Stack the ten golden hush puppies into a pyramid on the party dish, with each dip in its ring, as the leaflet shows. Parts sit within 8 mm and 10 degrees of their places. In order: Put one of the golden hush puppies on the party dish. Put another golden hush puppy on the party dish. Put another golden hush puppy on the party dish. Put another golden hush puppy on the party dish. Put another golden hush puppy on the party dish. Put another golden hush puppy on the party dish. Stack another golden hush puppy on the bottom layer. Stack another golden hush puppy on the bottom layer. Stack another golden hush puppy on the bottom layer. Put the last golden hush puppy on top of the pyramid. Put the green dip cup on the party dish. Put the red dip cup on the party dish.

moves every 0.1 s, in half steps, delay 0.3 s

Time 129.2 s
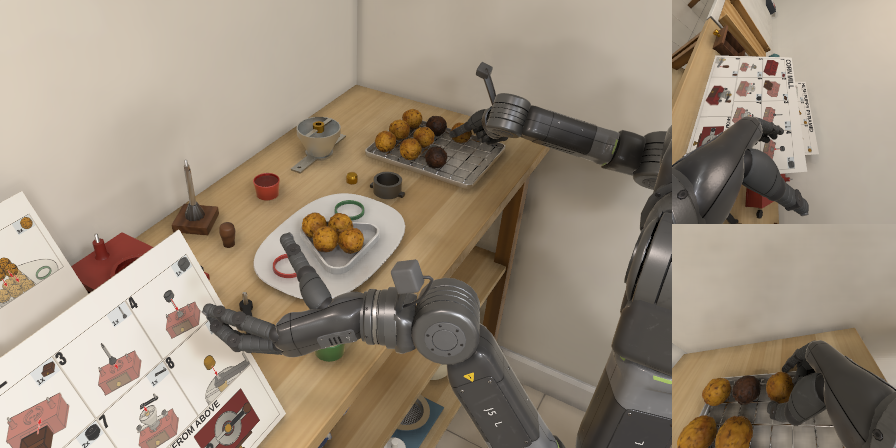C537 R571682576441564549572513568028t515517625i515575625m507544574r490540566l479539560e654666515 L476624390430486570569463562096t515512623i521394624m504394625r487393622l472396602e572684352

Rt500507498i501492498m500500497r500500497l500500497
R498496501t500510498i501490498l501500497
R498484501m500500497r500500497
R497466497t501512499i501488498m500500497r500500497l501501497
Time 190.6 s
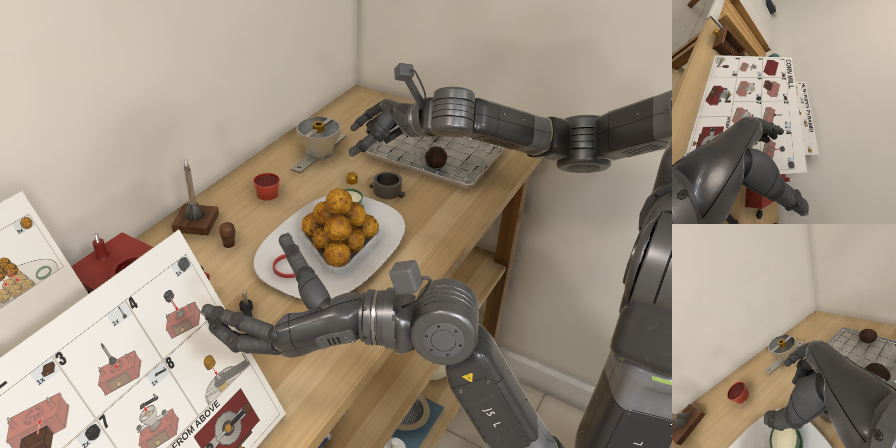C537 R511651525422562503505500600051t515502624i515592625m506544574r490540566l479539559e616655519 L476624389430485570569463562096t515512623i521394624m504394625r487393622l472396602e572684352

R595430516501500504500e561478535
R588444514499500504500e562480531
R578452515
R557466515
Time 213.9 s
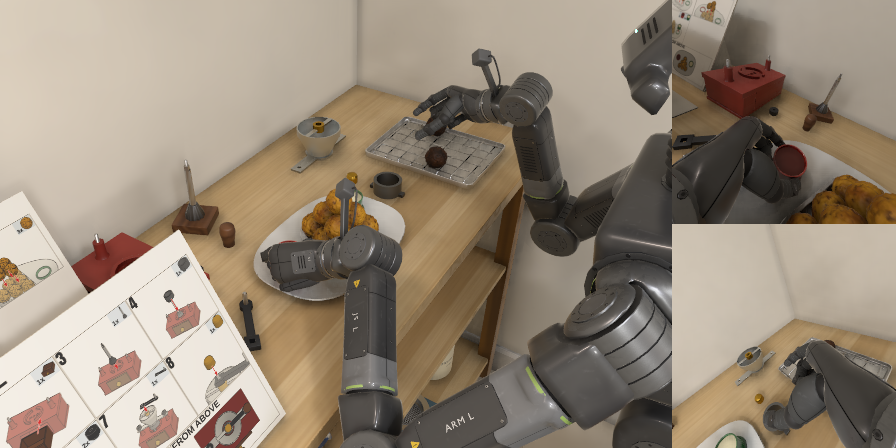C537 R540653533419559504505500600051t515502624i515592625m506544574r490540566l479539559e610697508 L479683468484564575598500521031t515487624i515426626m506455563r490458556l478458551e514684365

L502496499t500494500i500506499
L502494499t499500500i500501500
Lt500501500i500499500
Lt500501500i500498500
Lt501502500i500498500
Lt501503500i501497500
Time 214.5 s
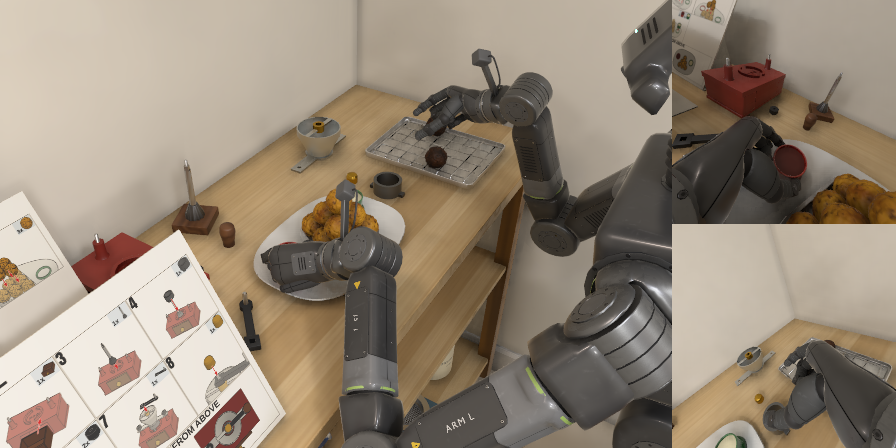C537 R540653533419559504505500600051t515502624i515592625m506544574r490540566l479539559e610697508 L479683468484564575598500521033t515488624i515426626m506455563r490458556l478458551e514684365

L502494499t501508500i501490500m500501504r500500503l500501503
L502490499t500512500i500485500m500502507r500501504
L501476497i500486500m500501509r500502508l501502506
L501458497t500505500r500501506l500501504
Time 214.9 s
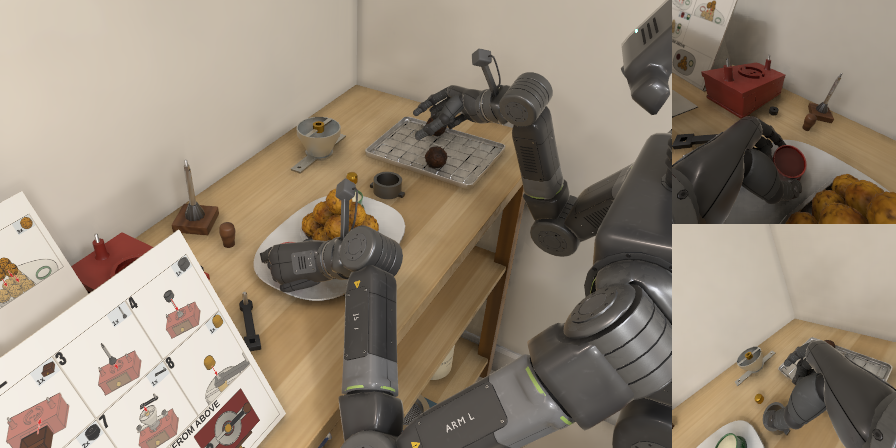C537 R540653533419559504505500600051t515502624i515592625m506544574r490540566l479539559e610697508 L479682468484564575598500521038t515492624i516421626m506456563r490458556l478458551e514684366

L505430494t499500500m500499504l500500503
L510408491t500499500m500500502r500500502l500500502e471462522
L515388487t500499500m500500502r500500502e464450526
L518384484e465446528
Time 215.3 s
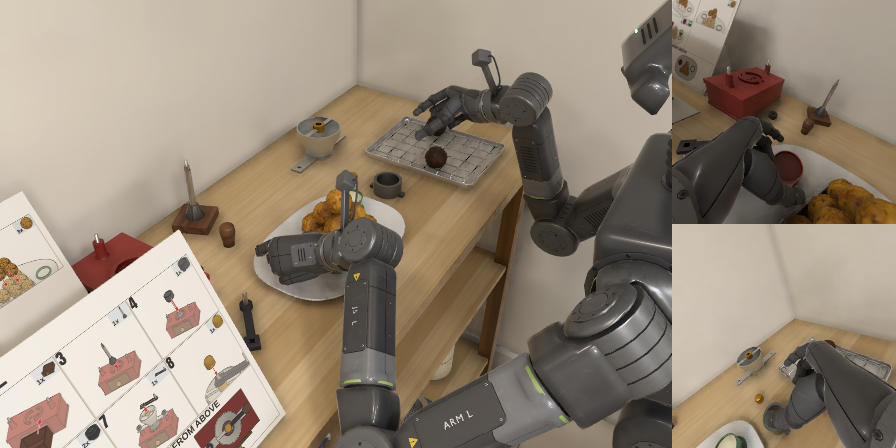C537 R540653533419559504505500600051t515502624i515592625m506544574r490540566l479539559e610697508 L479675468484564575598500521054t515501624i515407626m506457572r490460564l478460557e512682368

L520392483l501500501e469450529
L520408483
L516434484
L511454488l500501501
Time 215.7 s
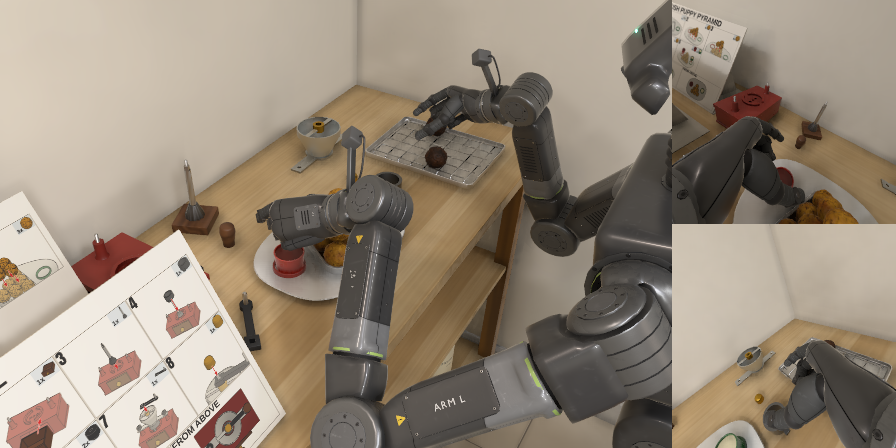C537 R540653533419559504505500600051t515502624i515592625m506544574r490540566l479539559e610697508 L482653465484564575598500521053t515500624i516407626m506457574r490460566l478460558e506672373

L506476494
hold
hold
hold
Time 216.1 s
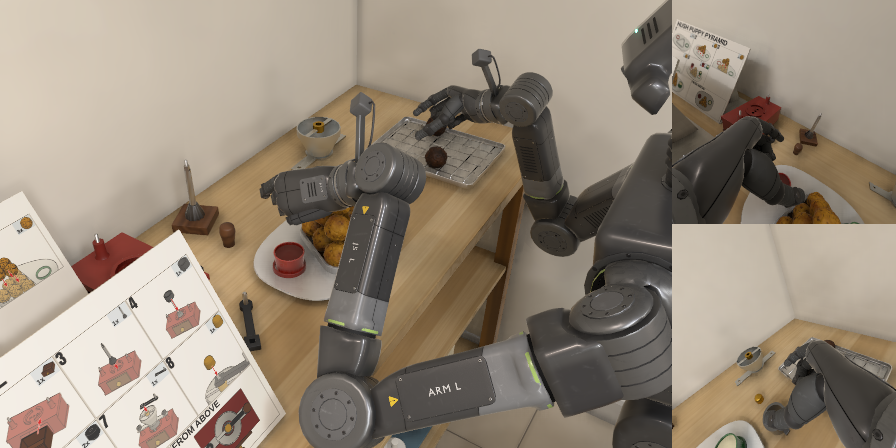C537 R540653533419559504505500600051t515502624i515592625m506544574r490540566l479539559e610697508 L484644463484564575598500521053t515500624i516407626m506457574r490460566l478461559e503667376

hold
hold
hold
hold
